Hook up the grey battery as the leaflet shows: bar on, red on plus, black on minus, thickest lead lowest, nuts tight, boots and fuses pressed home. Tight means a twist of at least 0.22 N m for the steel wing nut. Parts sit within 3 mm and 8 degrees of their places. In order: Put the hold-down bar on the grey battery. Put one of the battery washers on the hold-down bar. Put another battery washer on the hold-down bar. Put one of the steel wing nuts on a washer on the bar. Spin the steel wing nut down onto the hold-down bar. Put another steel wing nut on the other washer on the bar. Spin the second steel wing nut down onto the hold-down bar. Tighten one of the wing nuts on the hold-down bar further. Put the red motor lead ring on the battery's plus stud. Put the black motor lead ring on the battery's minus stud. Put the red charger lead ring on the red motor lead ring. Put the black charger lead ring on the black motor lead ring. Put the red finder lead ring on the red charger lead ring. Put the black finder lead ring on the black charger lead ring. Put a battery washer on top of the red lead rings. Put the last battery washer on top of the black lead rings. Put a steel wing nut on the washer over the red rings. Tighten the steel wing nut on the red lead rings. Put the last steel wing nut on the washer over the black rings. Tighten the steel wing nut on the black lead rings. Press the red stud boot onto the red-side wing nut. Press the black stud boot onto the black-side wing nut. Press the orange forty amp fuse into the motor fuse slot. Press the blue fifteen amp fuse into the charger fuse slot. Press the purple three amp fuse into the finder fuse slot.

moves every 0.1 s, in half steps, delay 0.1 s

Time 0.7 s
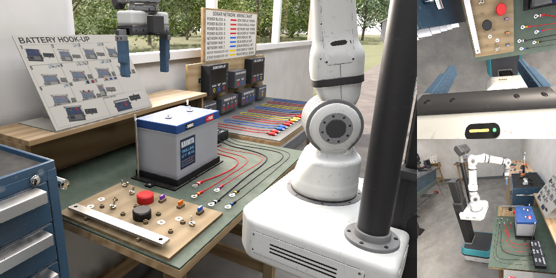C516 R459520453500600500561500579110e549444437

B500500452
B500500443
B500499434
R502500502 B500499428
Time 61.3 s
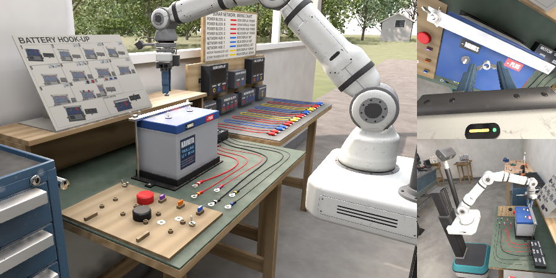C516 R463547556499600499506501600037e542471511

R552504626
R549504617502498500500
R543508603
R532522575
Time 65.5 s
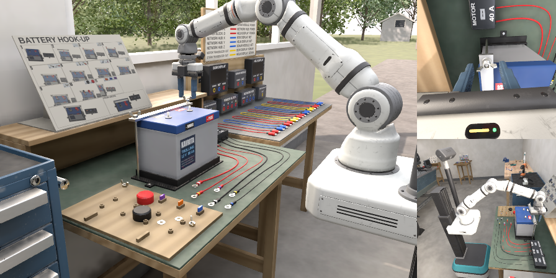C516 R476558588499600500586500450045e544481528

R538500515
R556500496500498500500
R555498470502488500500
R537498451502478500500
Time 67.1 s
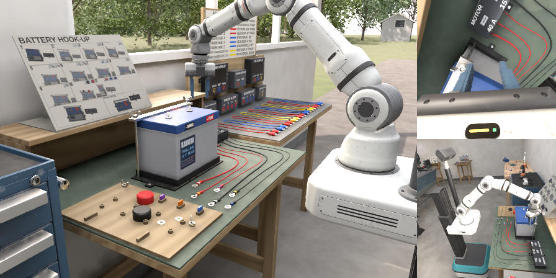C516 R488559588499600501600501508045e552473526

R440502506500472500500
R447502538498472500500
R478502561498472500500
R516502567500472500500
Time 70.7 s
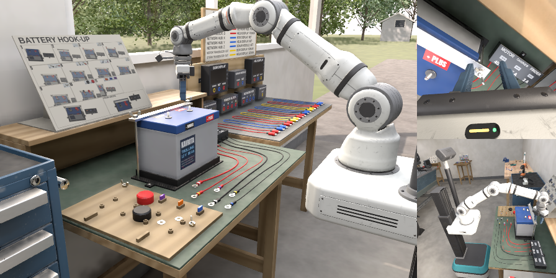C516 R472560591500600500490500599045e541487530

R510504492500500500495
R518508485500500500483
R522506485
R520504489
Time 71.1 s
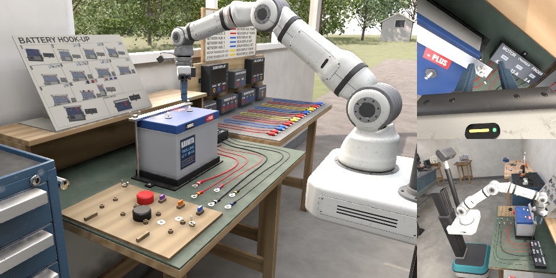C516 R474561590500600500490500599036e542484529

R512502494
hold
hold
R502500498500500500472
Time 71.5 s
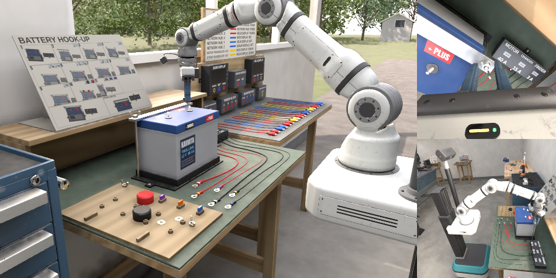C516 R476561588500600500490500599028e544481528

hold
hold
hold
hold
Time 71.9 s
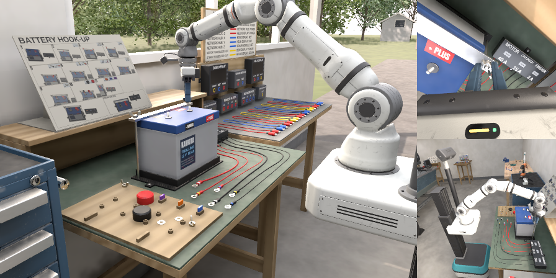C516 R477561588500600500490500599015e544481528

R500500500
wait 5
R498502502
hold
hold
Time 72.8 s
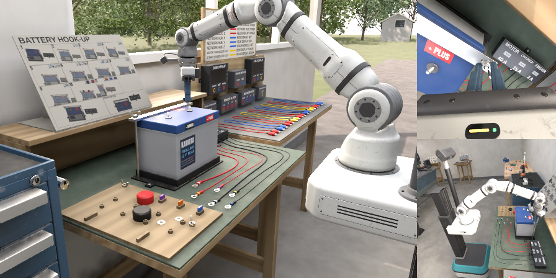C516 R477561588500600500490500599015e544481528

R498502502500544500500
R498502502500590500500
R498502502500606502500
R498502502500608502500
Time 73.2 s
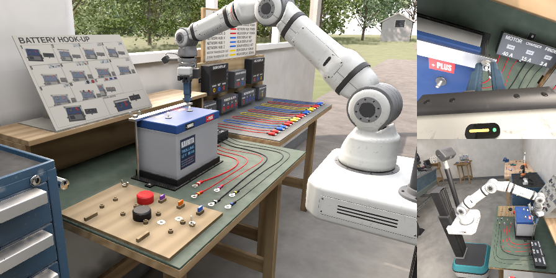C516 R477562588500600500540500592015e544481528

R498502502500608500500
R498502502500608500500
R500502502500610502500
R500502502500610502500
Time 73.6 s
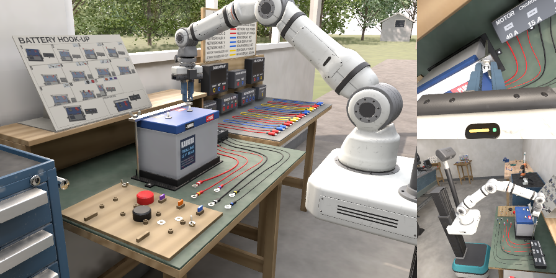C516 R477562588500600500590500544014e544481528

R500502502500608500500
R500502502500608500500
R500502502500608500500
R500502502500608500500
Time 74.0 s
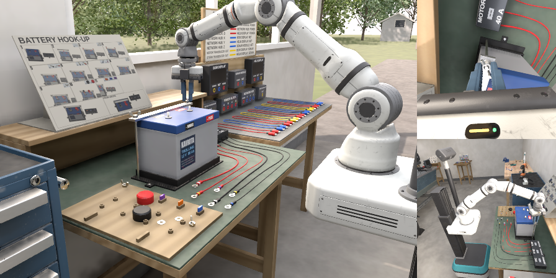C516 R476562588500600500590500457014e544481528

R500502502500608500500
R500502502500604500500
R500502502500580500500
R500500500500466500500
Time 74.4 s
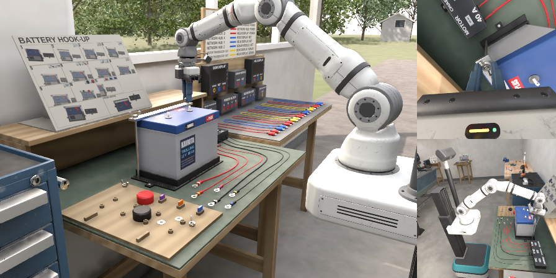C516 R476562588500600500545500411015e544481528

hold
hold
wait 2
R500500500500500500514
hold
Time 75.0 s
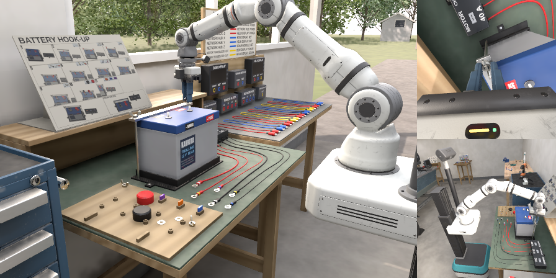C516 R476562588500600500563500423015e544481528

hold
hold
hold
hold
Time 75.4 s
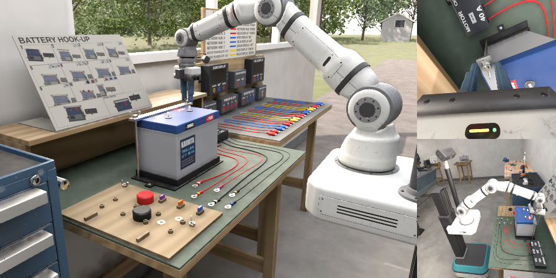C516 R476562588500600500563500423029e544481528

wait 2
R500480500
R498460498500498500500
R494454492500494500500
R489464482500484500500
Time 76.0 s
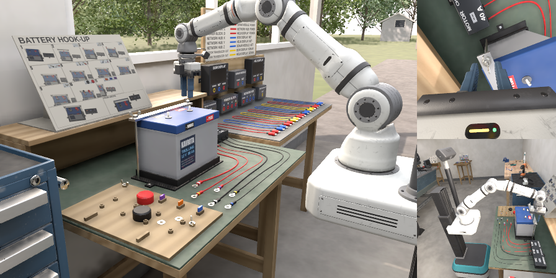C516 R476556588500600500564500423029e544481528

R479476465500458500500
R468484449500430500500
R458492433500410500500
R452500425500402500500
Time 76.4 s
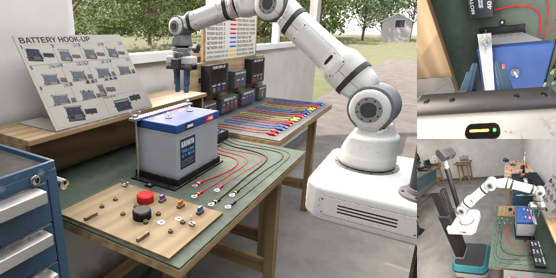C516 R469552577500600500592500462029e542478522

R450500420500400502500
R448500420500398502500
R448498420500398500500
R448500420500398500500
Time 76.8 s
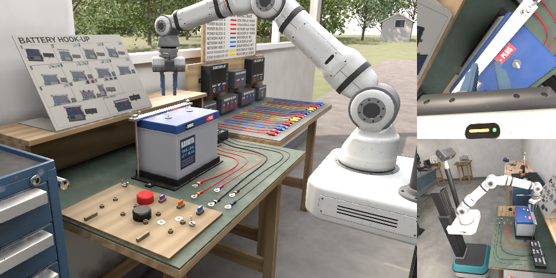C516 R458552560499600500593500536029e537477514

R450500420500398500500
R450500420500398500500
R450500420500398500500
R450500422500400500500
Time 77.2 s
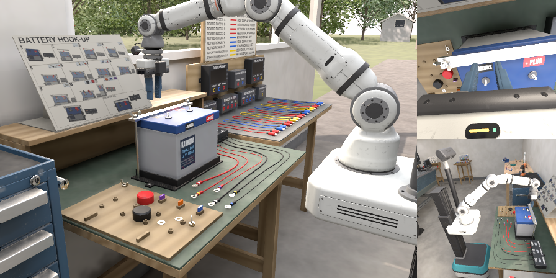C516 R447552543500600500542500591029e532480506

R454500431500408500500
R462502439500420500500
R473508457500438500500
R483512471500454500500
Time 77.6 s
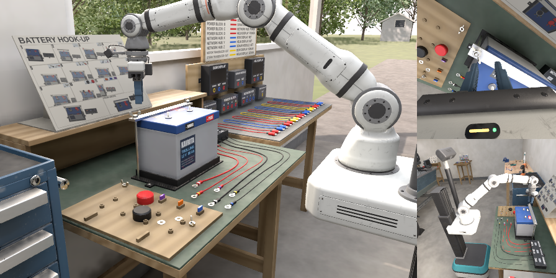C516 R439552530500600500484500599029e527483501

R489528482498474500500
R490542486
R494540492
R498528498500500502500
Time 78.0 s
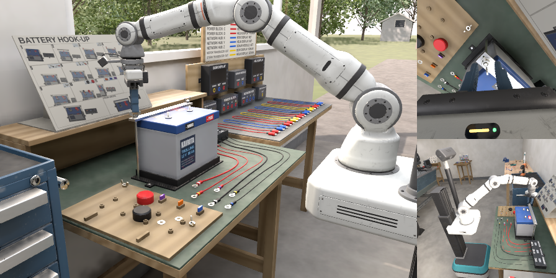C516 R437560527500600499473501596029e524486500

R502514500
hold
hold
hold
R500500500500500500471
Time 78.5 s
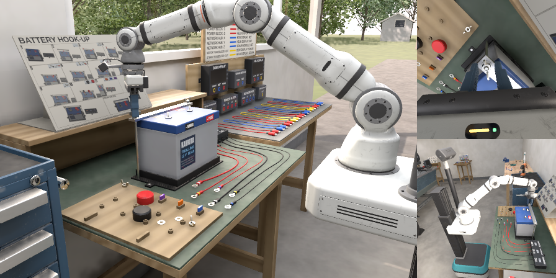C516 R437562527499600499472500596029e524486500

hold
hold
hold
hold
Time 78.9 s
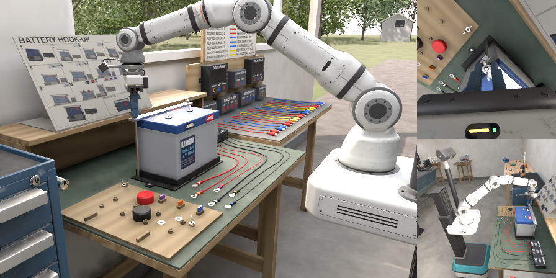C516 R437562527499600499472500596015e524486500

hold
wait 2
R500498500500544500500
R500498500500586500500
R500498500500602500500
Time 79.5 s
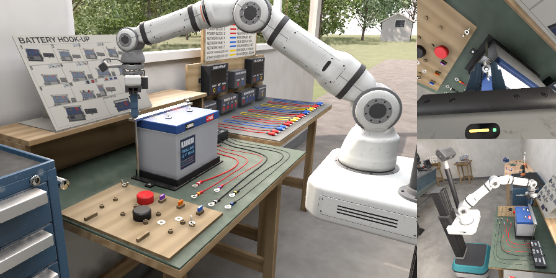C516 R437562527499600500503500600015e524486500

R500498500500604500500
R500498500500604500500
R500500500500604500500
R500500500500604500500
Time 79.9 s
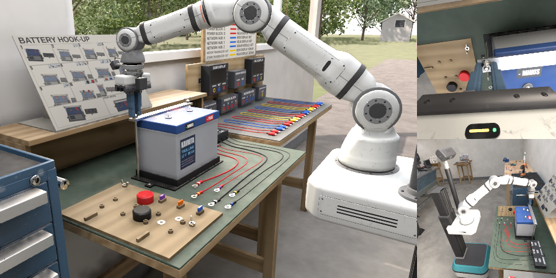C516 R437562527499600500572500569015e524486500

R500500498500604500500
R500500498498604500500
R500500498498606500500
R498500498500606500500
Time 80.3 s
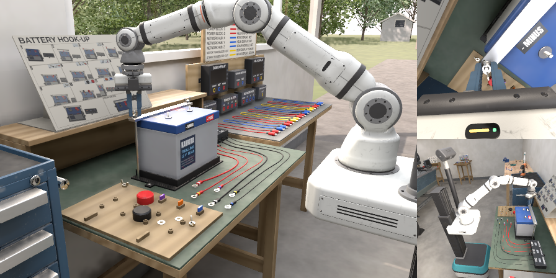C516 R437562527500600500600500498015e524486500

R498500498500604502500
R498500498500604502500
R498500500500604500500
R498500500500604500500
